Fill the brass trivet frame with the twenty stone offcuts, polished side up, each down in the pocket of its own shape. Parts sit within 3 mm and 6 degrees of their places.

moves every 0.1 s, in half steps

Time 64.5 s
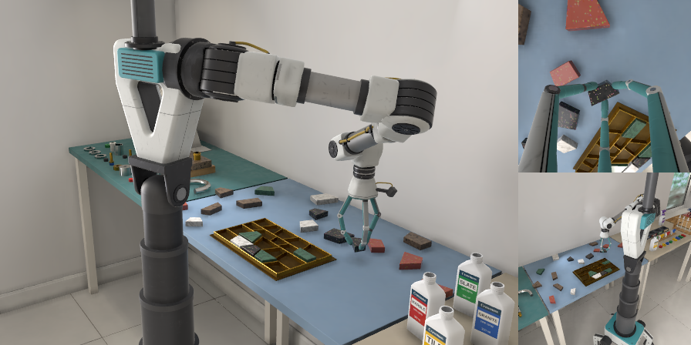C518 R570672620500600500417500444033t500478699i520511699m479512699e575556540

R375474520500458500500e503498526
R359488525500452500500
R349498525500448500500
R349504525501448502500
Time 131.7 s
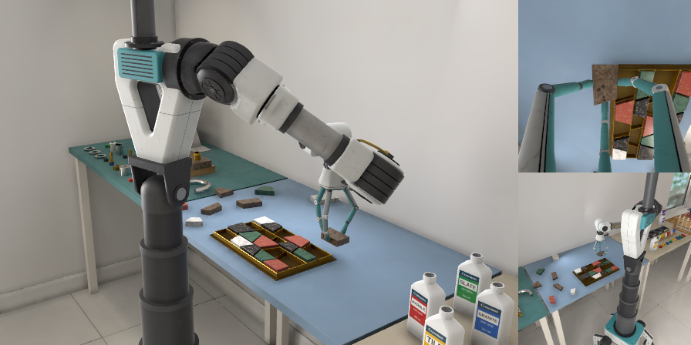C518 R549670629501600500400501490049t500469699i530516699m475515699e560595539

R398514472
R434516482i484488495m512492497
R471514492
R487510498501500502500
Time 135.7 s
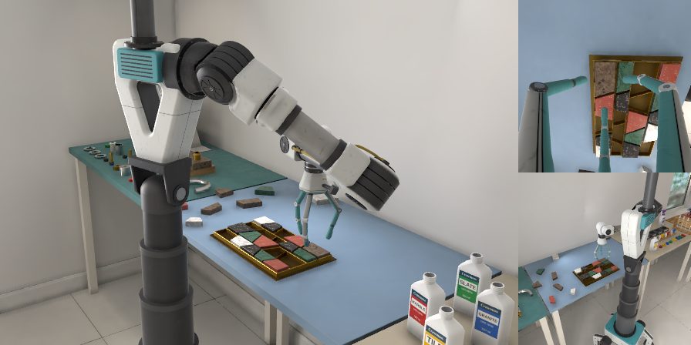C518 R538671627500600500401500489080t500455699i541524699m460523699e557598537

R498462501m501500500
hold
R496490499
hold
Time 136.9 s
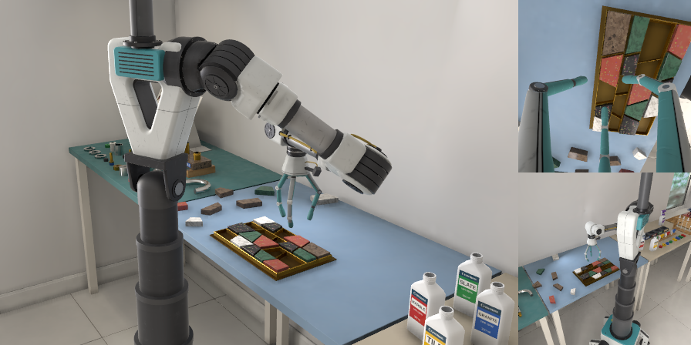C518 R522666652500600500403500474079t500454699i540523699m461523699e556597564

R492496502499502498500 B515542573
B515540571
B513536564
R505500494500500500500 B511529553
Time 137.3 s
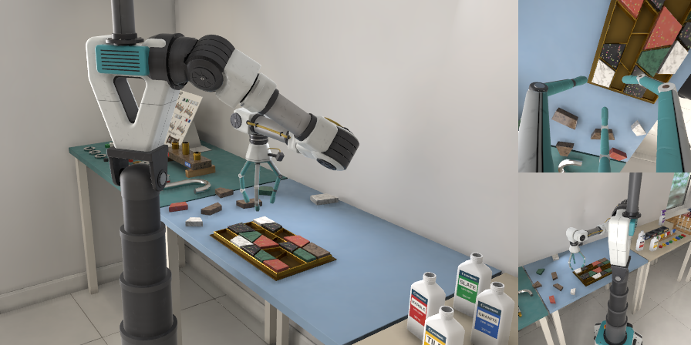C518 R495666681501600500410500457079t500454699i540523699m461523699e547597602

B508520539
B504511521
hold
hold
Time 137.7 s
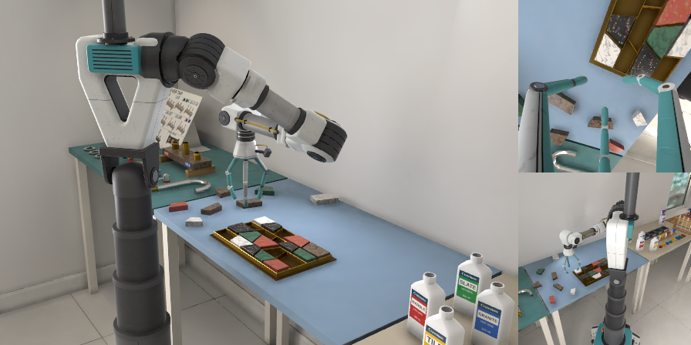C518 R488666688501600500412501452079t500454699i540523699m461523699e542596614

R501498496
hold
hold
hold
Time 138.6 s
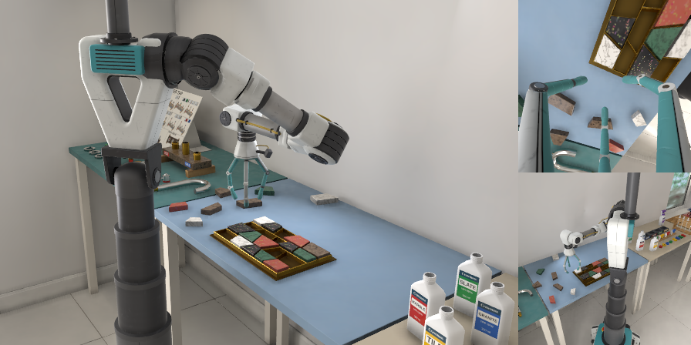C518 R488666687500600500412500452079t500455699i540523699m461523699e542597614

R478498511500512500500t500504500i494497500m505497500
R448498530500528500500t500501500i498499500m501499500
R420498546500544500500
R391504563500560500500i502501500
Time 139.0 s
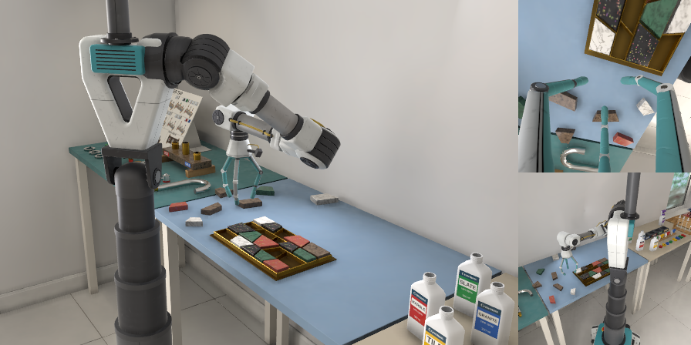C518 R480666693500600500405500468074t500456699i537522699m462522699e537601620

R377510571500568500500e404560593
R375520572500568500500e406546592
R386526567502562499500e410536578
R416532548502546499500
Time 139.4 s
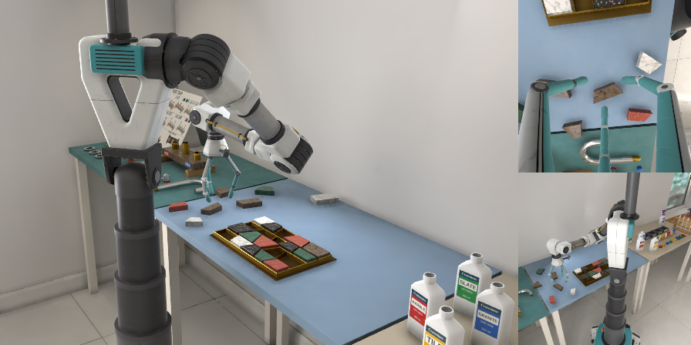C518 R460670705500600499400500506075t500456699i538522699m462522699e520611635

R448534528502530499500
R476530511
R490522503
R496512499
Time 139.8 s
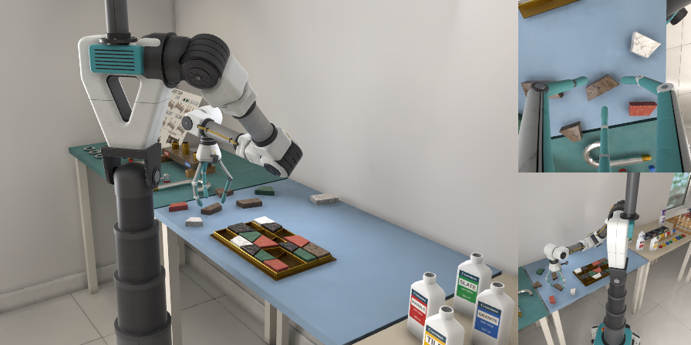C518 R455675708500600500401500515075t500456699i538522699m462522699e513614638

R498504499
hold
hold
R499506498t500503500i498499500m502499500
R499516498t500505500i496497500m504498500
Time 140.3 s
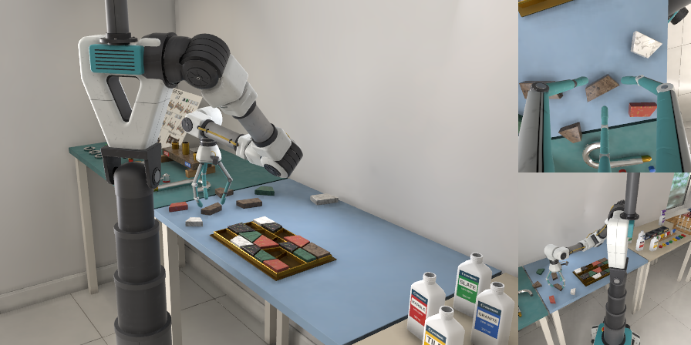C518 R455676707500600500401500515072t500458699i537522699m463521699e513614638

R501526498500498500500
R499530498t500505500i496497500m504498500
R499526498t500505500i496498500m504498500
R498518499t500505500i496498500m504498500
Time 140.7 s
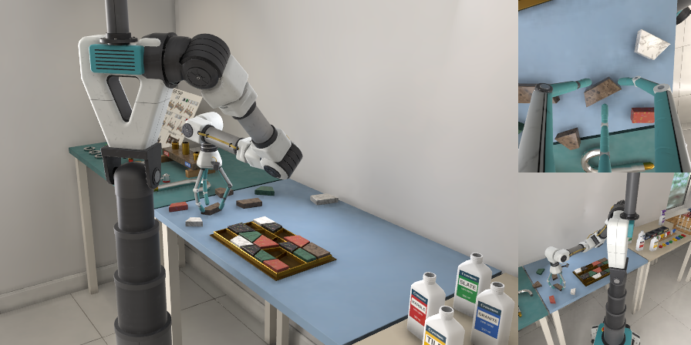C518 R456681707500600500401500514060t500465699i532518699m468519699e513615637

R498510499t500505500i496498500m504497500
Rt500504500i496498500m504497500
Rt500504500i496498500m504497500
Rt500504500i496498500m504498500
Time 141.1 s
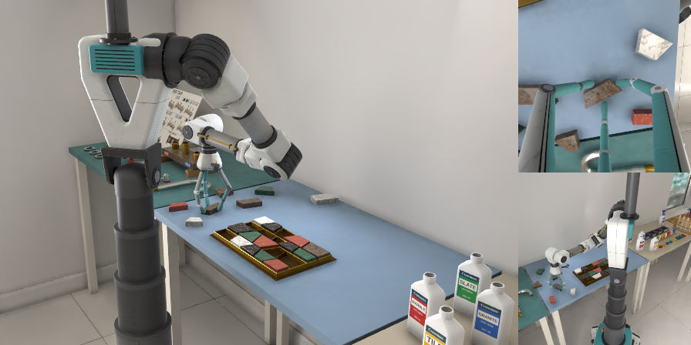C518 R456682707500600500401500514049t500470699i527516699m473515699e513615637

Rt500504500i496498500m504498500
Rt500504500i499500500m504498500
Rt500504500i501500500m504498500
Rt500504500m504498500
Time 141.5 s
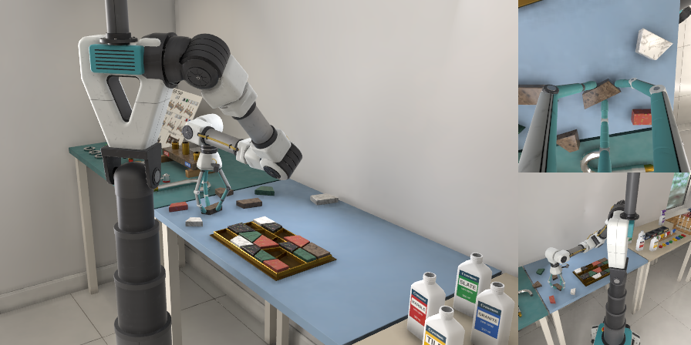C518 R456682707500600500401500514041t500475699i526515700m478513699e513615637

Rt500499500m504498500
Rt500503499i495497499m504497499
Rt500508498i488493497m510493497
R498494499t500514496i483491495m515490494
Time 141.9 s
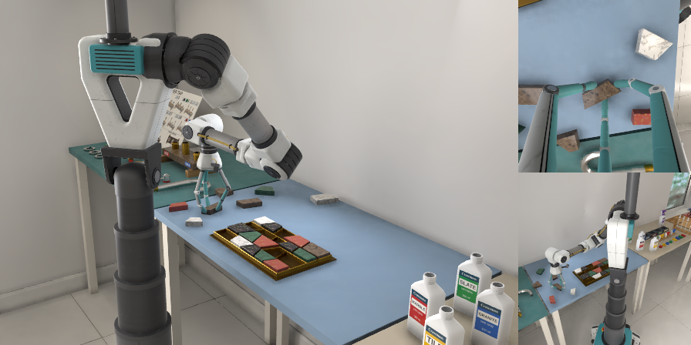C518 R456682707500600500401500514037t500476699i524513699m479512699e513615637

R498480499t500509497i490494497m510493496
R499462498t500508498i492495498
R506446492500494500500
R517440478500486500500m510492496
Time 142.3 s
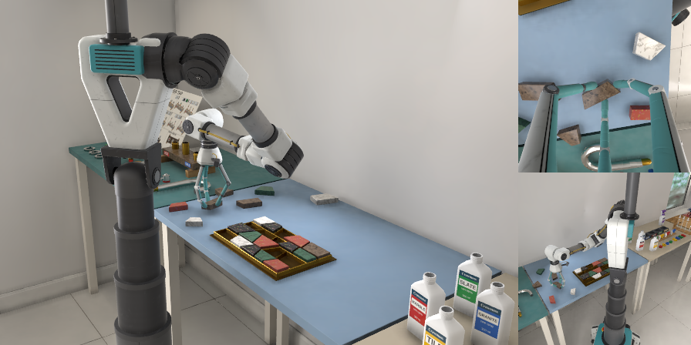C518 R456677707500600500401500513036t500477699i523513699m479512699e514614637

R544444450500466500500t500509498i490494498m512491496
R571456421500448500500t500511497i488494497m513490495
R596474393499430498500t500512497i487493496m515489495
R608488377500418500500
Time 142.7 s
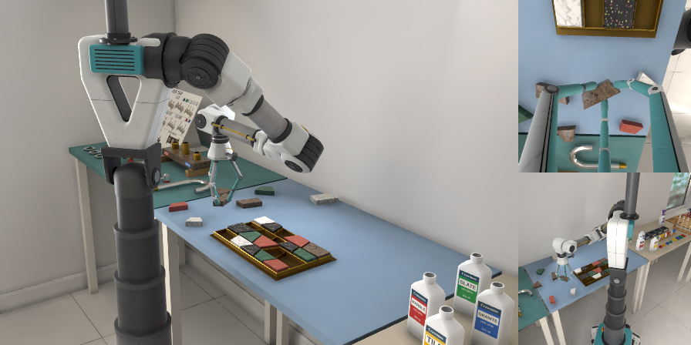C518 R469669694500600501402500482036t500477699i522513699m479512699e527608629

R614494369500412500500i488492496
R616498368498412501500
R616500368498412499500
R614504371498412499500
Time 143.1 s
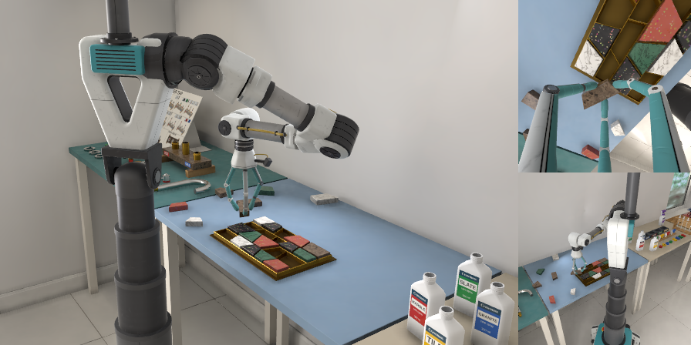C518 R486670674500600500420500441036t500477699i522512699m479512699e547590607

R608508377499416498500
R598510388500424500500
R571512417500444500500m515488495
R545514447498464501500
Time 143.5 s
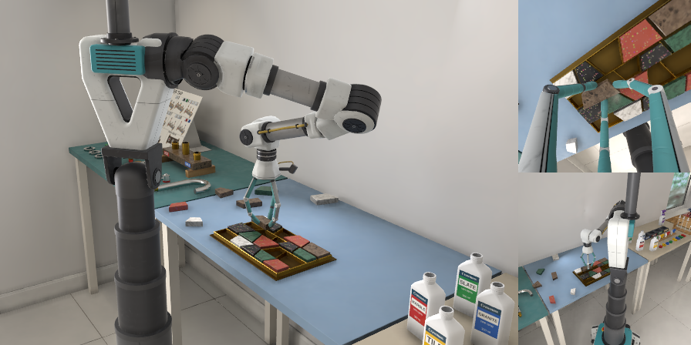C518 R504672655500600500454500411036t500477699i522512699m479512699e557568588

R518512476
R506510492
R499504496499498498500
hold
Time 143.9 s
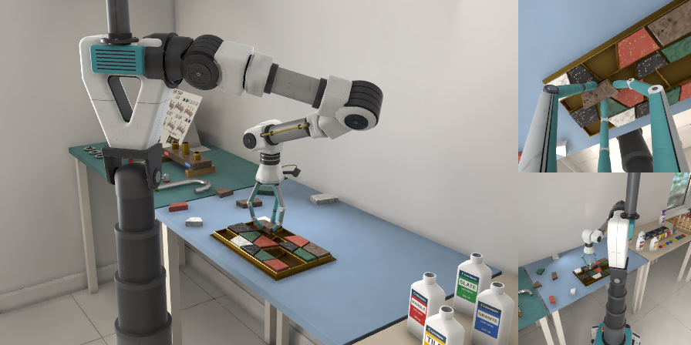C518 R506674652500600500461500408035t500477699i522512699m479511699e557565586

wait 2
R498498499
R497500497
R498504494
R498506494i489493497m515487494
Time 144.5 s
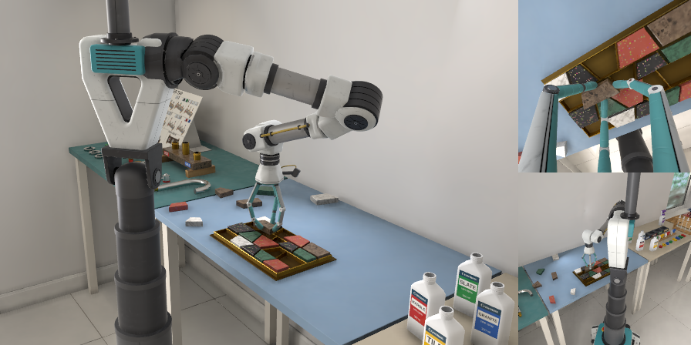C518 R506674652500600499461500408035t500477699i522512699m479511699e557566586

R499508496
R498508499502500499500
R498508501
R498508501
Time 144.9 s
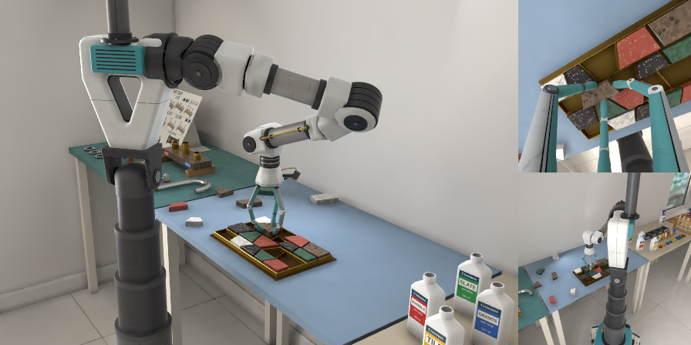C518 R506676651500600500461500408036t500476699i522512699m479511699e557567586

R498506499
Rt499513496i490494497
hold
hold
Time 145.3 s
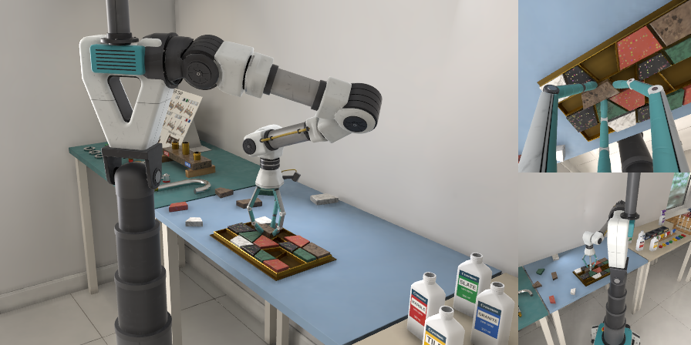C518 R506677651500600500461500408035t500477699i522513699m479511699e557567586

Rt499512497i491493497
hold
R496498499
hold
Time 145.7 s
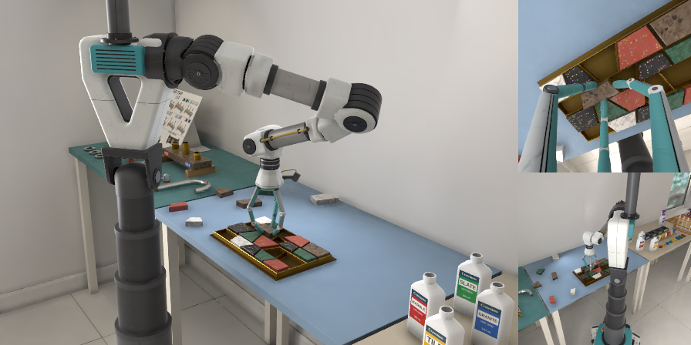C518 R506677651500600500461500408036t500477699i522512699m479511699e557567586

Rt499513497i492494498m516487494
hold
hold
R496498499t500506498i496497499m508493497
R496500499t500500499i499500500m500499500
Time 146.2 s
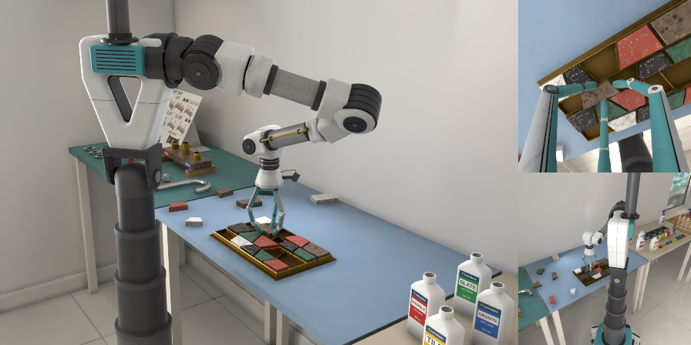C518 R506678651500600500461500408037t500476699i523512699m479511699e557567586

Rt500499500i501501500m499500500
Rt500499500i501501500m499501500
R498496499t500499500i502501500m498501500
R498494499t500498500i502501500m497502500
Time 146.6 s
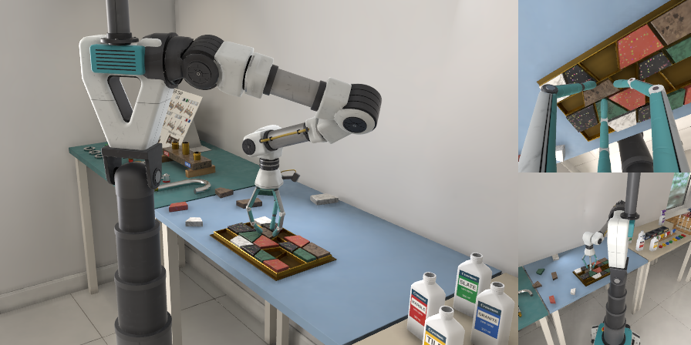C518 R506678651500600500461500408039t500474699i524513699m478512699e557568586

R498486499t500491500i507505500m491506500
R498480499500502500500t500487500i510506500m489507500
R490472503500508500500
R480468510500518500500
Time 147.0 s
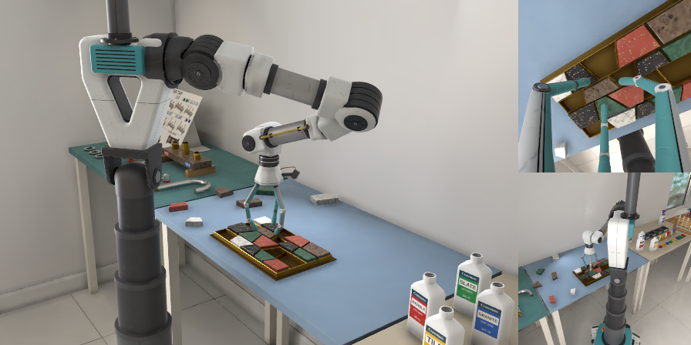C518 R506675651500600500459500409064t500461699i534519699m467519699e557566586

R453470524500544500500t500499501
R426478538500574500500
R399488553500600500500
R386494558500614500500
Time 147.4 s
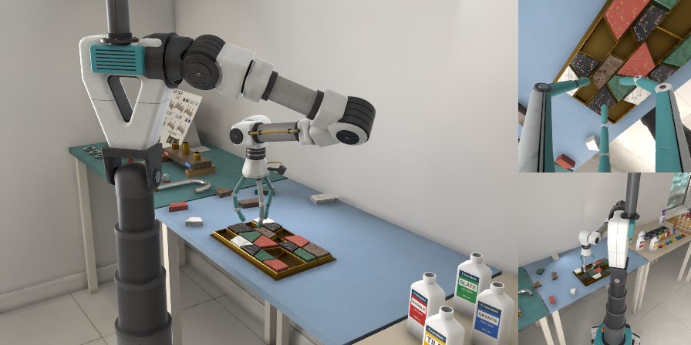C518 R493671658500600500424500435066t500460700i535519699m466519699e554576592

R378496561500620500500
R376496561500624500500
R376498559500624500500
R375498557500624500500
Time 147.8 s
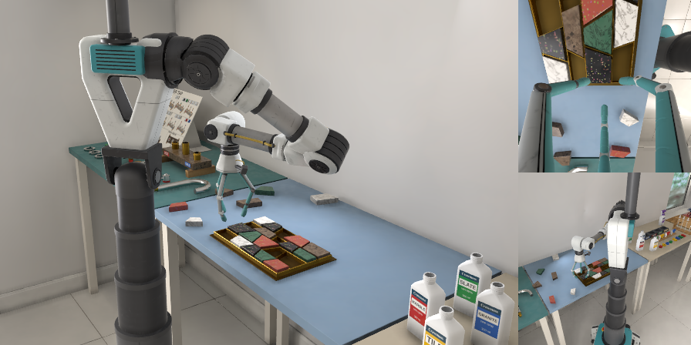C518 R473671669500600500400500500066t500460700i535519699m466519699e541600605

R375500555500624500500
R373502552500624500500e377598563
R379506548502618499500e403562574
R391510542502606499500e432526582
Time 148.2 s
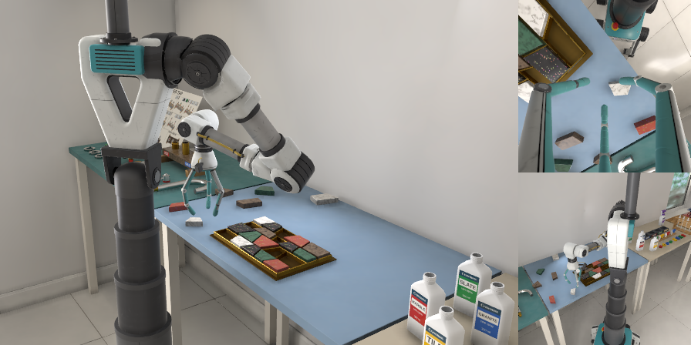C518 R452672678500600500424500565066t500460700i535519699m466519699e520618617

R420514532502578499500e460510562
R450514521500550500500e472508533
R475512507501526502500
R490508501
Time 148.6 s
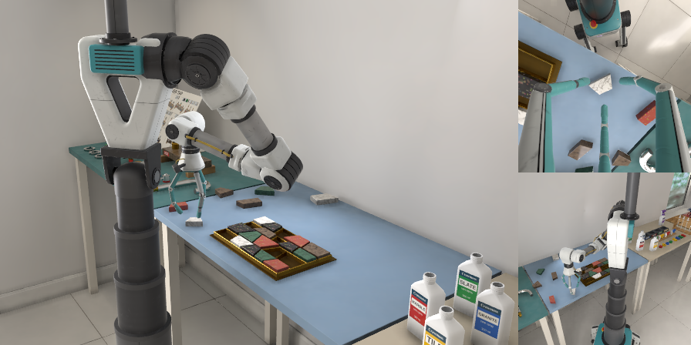C518 R444675682500600500447500585066t500460700i535519699m466519699e513620626

R498504499
hold
hold
hold
R499506498t500503500i498499501m502499501
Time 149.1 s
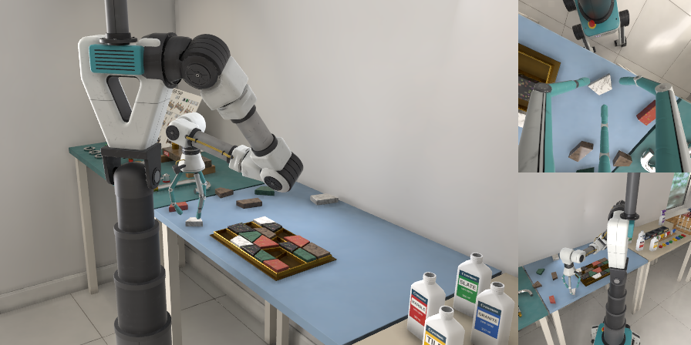C518 R444675682499600500448500585066t500461700i535519699m466519699e513620625

R499516498t500505500i496498501m504498501
R499528496t500505500i496498500m504498500
R499530496t500506500i495498500m505498500
R499526496t500506500i495498500m505498500
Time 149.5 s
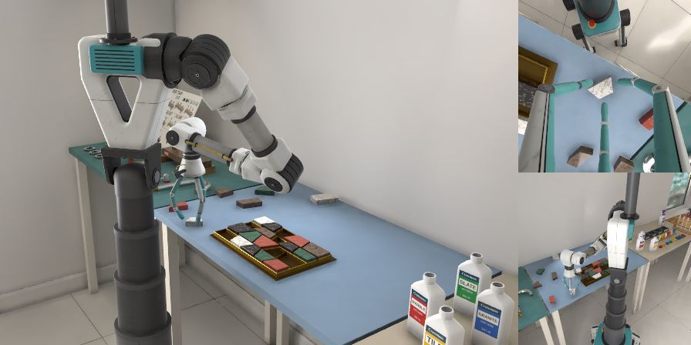C518 R444680681500600500448500585053t500468700i529517700m471517700e513621624

R498518499t500506500i495498500m504497500
R498510499t500506500i495497500m504497500
Rt500506500i496497500m504497500
R498500499t500506500i496497500m505498500
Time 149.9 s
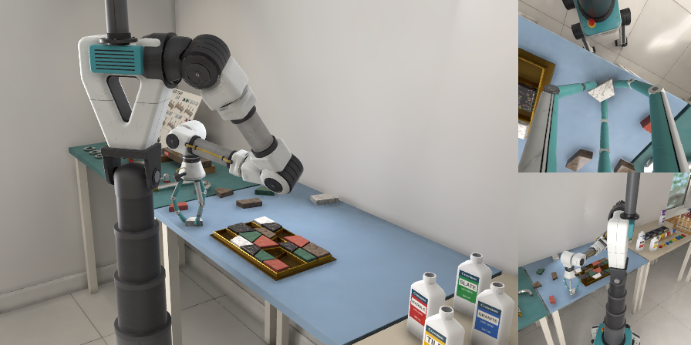C518 R444682681500600500448500585039t500476700i523513700m476513700e513621623

Rt500506500i495497500m505498500
Rt500502500i499499500m501499500
Rt500506498i493496498m507495498
Rt500511496i487493495m514491495
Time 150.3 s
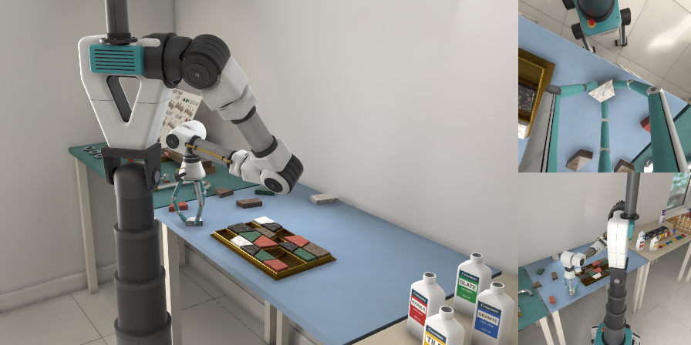C518 R444682681500600500448500585036t500478700i521513700m478514700e513621623

Rt500514495i483490494m518488494
Rm517488494
Ri485491495
hold
R498496499
R498482499
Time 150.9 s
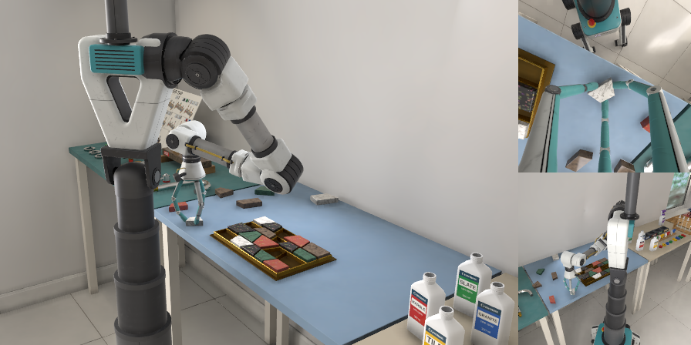C518 R444682681500600500448500585033t500479699i520512699m478514699e513621623

R499464498499498498500
R508446498499492498500
R521438494499482498500e544462523
R555444482500456500500i485492496m516487494e589430512
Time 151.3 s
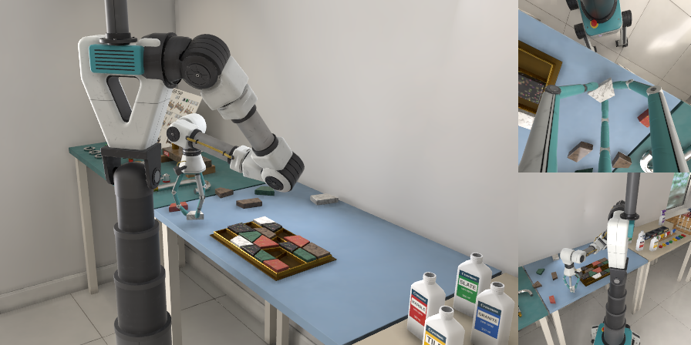C518 R445675681500600500444500583033t500479699i520512699m478514699e515619625

R590458467500428500500e621404487
R621476452500402500500
R637488441498388501500
R641494434498382501500e622380398
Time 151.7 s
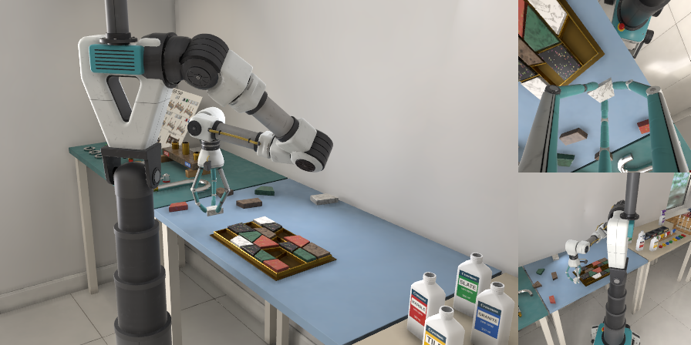C518 R463670674500600500412500547033t500479699i519512699m478513699e536602620

R639496428499380498500
R635496421499380498500
R634496415499380498500
R630500412498380499500
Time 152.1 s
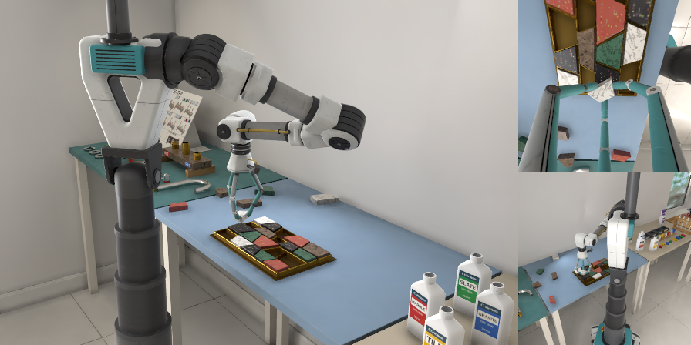C518 R487669662500600500402500479033t500479699i519512699m478513699e553580601

R627504409498380501500
R617508408500386500500
R604510413500396500500
R575514434499422498500
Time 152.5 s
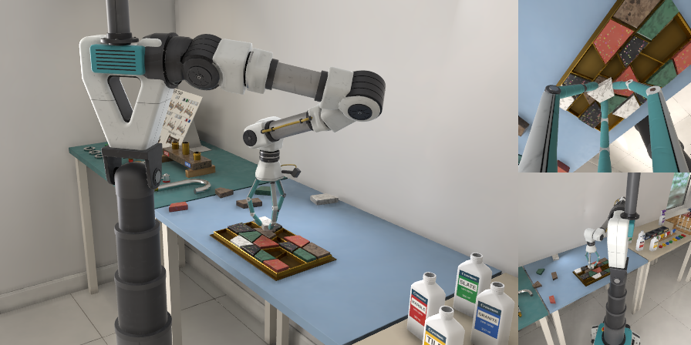C518 R506671648500600500431500428033t500479699i519512699m478513699e558557583

R546514459499450498500
R519512480
R506508492
R499504498500498500500
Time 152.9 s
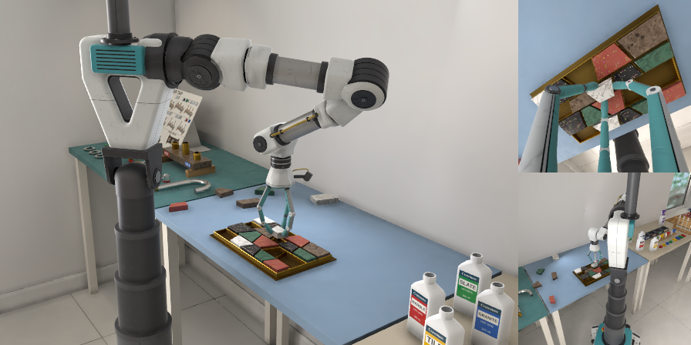C518 R514673641500600500455500411033t500479699i519512699m478513699e559551579

hold
hold
hold
R498498499
R497502497502498499500t499512497i487491495m517487493
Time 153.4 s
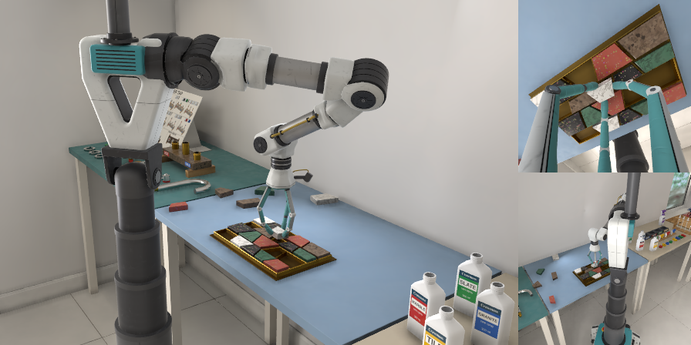C518 R514674641500600500455500411033t500479699i519512699m478513699e559552579

R498504494502496499500
R498508492
R498508494
R498508499
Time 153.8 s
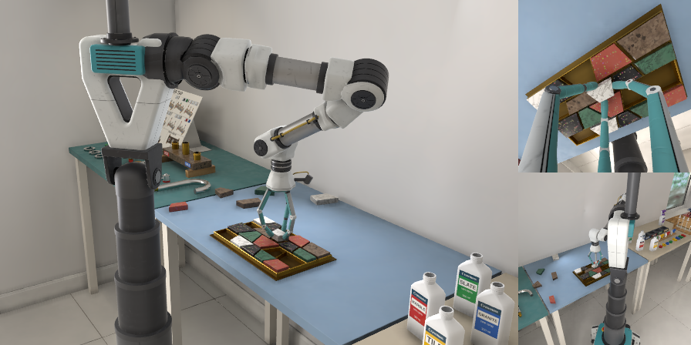C518 R514676640500600500457500410033t500478699i520511699m478512699e558552579

R496508501
R496508499
R498508499
Rt499513496i487493496m516487494
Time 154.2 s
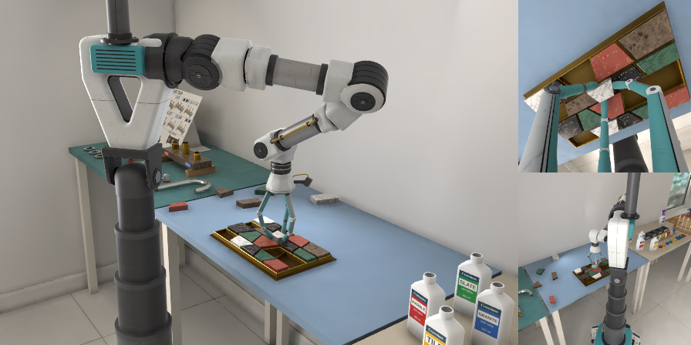C518 R514677641500600500457500410033t500478699i520511699m478512699e558553579

hold
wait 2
R498498499t500506498i494496498m508494497
R498500499t500500501i500500501m500500501
Rt500499500i501501500m499500500
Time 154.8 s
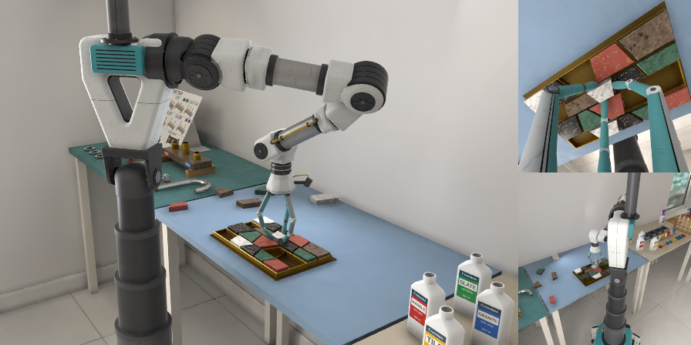C518 R514678641500600500457500410035t500477699i520512699m477513699e558553580

Rt500499500i501501500m499500500
R498498499t500498499i502501499m499501499
R498494499t500498500i503502500m498501500
R496486499t500491500i509505500m492505500
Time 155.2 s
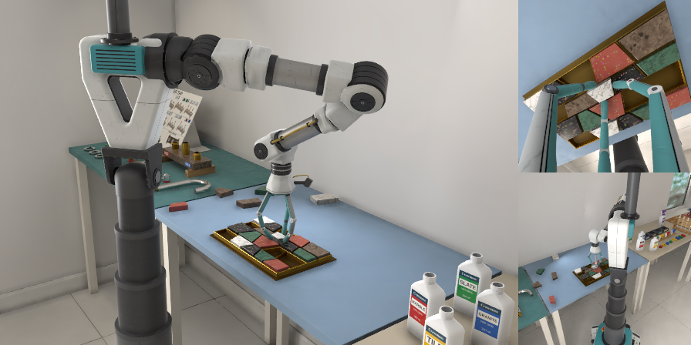C518 R514678640500600500457500410040t500475699i522513699m475514699e558553580

R496478501t500486500i512507500m487508500
R494470508500506500500t500483500i514508500m485509500
R490468524500516500500t500488500i510506500m491505500
R478472559500536500500t500494500m497502500
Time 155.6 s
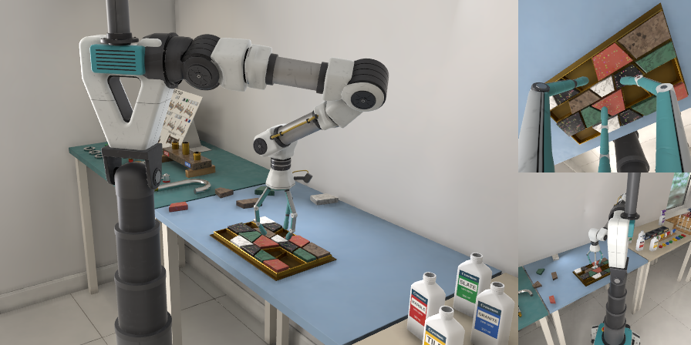C518 R514674641500600500455500411073t500457699i536521699m461522699e559552579

R464478598500560500500
R453488632500580500500
R446492651500592500500
R444496658500596500500e471608623
